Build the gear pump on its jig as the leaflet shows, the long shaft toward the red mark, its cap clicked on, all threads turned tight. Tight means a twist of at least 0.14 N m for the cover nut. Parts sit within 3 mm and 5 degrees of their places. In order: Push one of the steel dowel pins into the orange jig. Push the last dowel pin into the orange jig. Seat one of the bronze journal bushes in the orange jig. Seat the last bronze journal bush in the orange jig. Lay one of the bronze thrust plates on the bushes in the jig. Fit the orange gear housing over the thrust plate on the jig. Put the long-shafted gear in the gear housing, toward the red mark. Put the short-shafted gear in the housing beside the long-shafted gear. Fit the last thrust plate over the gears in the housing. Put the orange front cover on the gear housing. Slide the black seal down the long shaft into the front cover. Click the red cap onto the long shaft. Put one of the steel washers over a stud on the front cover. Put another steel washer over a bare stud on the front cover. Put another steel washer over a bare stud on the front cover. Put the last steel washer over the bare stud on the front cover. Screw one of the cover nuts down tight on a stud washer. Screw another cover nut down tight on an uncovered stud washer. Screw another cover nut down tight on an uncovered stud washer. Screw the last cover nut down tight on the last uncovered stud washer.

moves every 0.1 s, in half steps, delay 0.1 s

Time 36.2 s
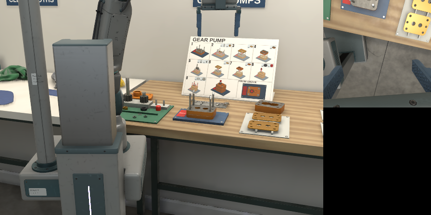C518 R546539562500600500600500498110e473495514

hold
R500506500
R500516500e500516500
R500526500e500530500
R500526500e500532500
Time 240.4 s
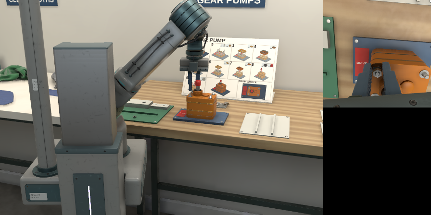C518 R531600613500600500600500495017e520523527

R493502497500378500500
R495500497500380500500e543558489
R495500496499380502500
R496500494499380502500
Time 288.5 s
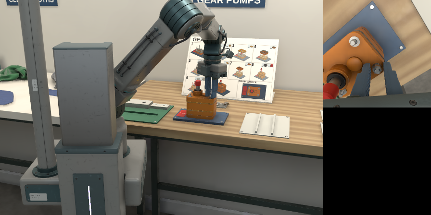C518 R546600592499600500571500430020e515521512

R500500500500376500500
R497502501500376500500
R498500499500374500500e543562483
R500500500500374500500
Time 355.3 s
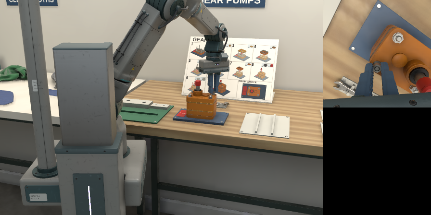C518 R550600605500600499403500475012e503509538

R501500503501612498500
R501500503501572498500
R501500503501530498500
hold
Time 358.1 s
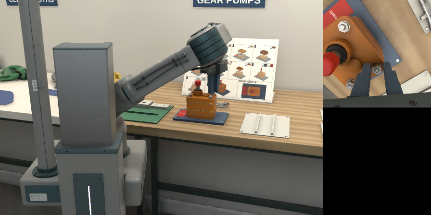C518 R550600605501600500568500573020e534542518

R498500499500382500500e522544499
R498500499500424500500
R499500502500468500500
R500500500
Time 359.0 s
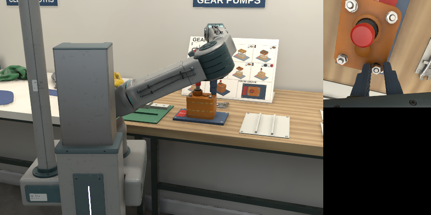C518 R550600605501600500497500600020e538551518

R501498503501624498500e477454502
R501498503501624498500
R501498503501624498500
R499498502501626498500e472452509
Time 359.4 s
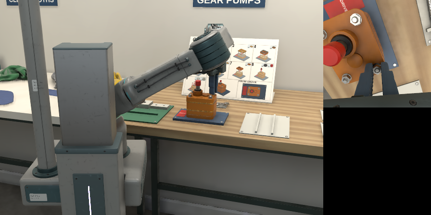C518 R550601605501600500566500575012e534543518

R499498502500626500500
R499498502500626500500
R499498502501624498500
R499496502501624498500
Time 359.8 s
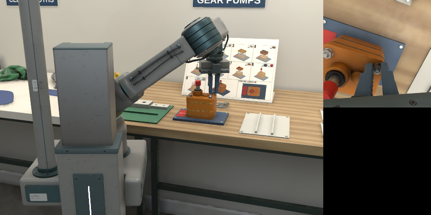C518 R550601605500600499600500498012e528533520

R499496502501624498500e463454518
R499496502503626499500
R499496502503626499500
R499496502503626499500
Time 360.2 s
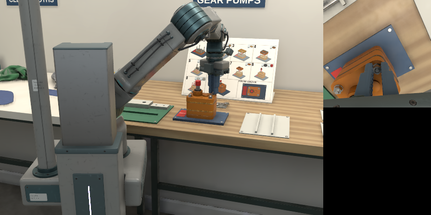C518 R550601605501600499563499422012e520524524

R499496502500624500500
R499496502501624498500
R498496504501624498500
R498496504503626499500
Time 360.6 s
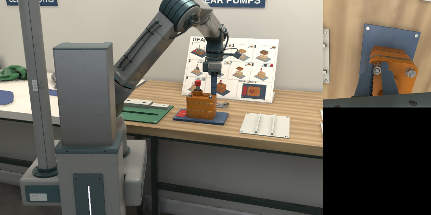C518 R550601604500600499481499402012e512516530

R498496504503626499500
R498496504503624499500
R498494504503624499500
R500494504503624499500
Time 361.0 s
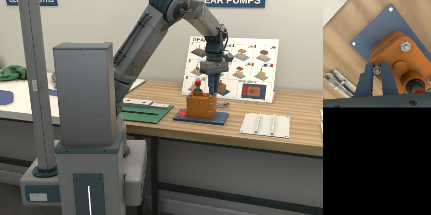C518 R550601604500600499412500452012e505510535

R500494504501624498500
R500494504501616498500
R500494504503578499500
hold
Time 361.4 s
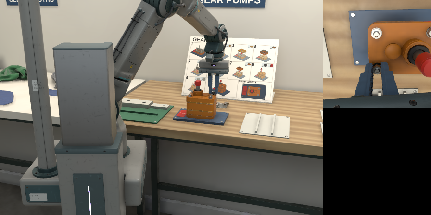C518 R550601604500600499406500534012e500508541

hold
hold
R500500500500500500500
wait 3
R500500500500500500500
hold
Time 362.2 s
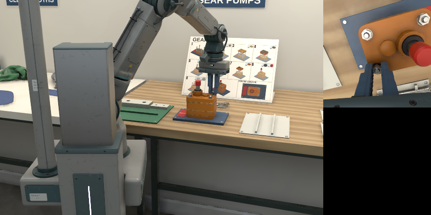C518 R550601604500600499412501548012e499507541

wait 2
R501498503500450500510
R500494504500400500508
R501496503500376500500
R499498502500376500500
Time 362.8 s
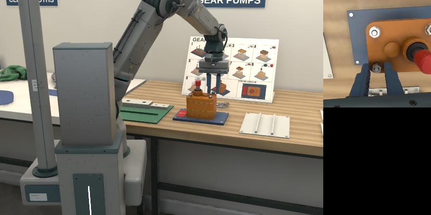C518 R550601605500600499402500518022e501508539

R500500500500374500500e528516473
R500500500500374500500
R498500499497374501500
R498502499497376501500
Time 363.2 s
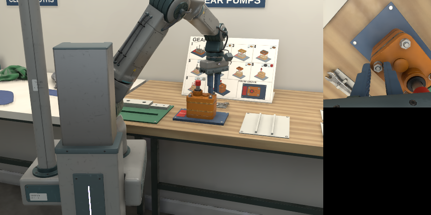C518 R550600605501600500423501436020e507511533

R500502500499376502500
R500500500500376500500
R500500500500374500500
R500500500498374499500
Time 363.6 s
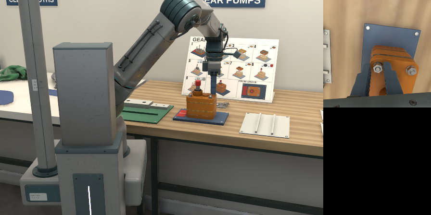C518 R550600605501600500499500400020e515518527

R500502500497376501500
R500500500497376501500
R500500500499376502500
R500500500500376500500
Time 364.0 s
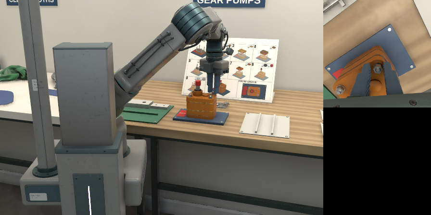C518 R550600605501600499576499435020e523526522

R500502500500374500500
R497500501499374502500e536554488
R500500500497374501500
R500500500498376499500
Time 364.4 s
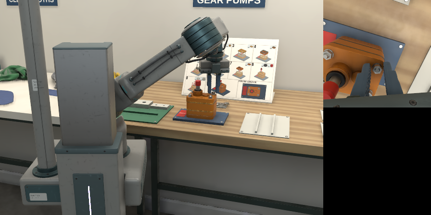C518 R550600605500600500599500517020e530536519

R497500501500376500500e529548496
R497500501499376502500
R500502500499374502500
R500500500500382500500e509520500
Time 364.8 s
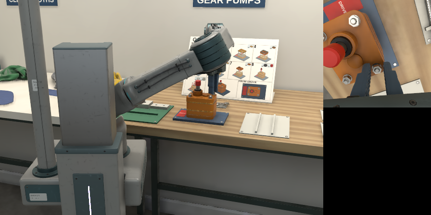C518 R550600605500600500551500586020e536546518

R500500500500424500500
R500500500500468500500e496492500
R500500500
hold
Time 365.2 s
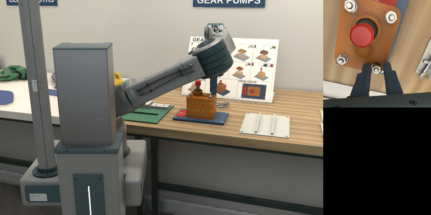C518 R550600605500600500497500600020e537549518

hold
R500500500500550500480
R500500500501598498500
R499500502501624498500e476454504
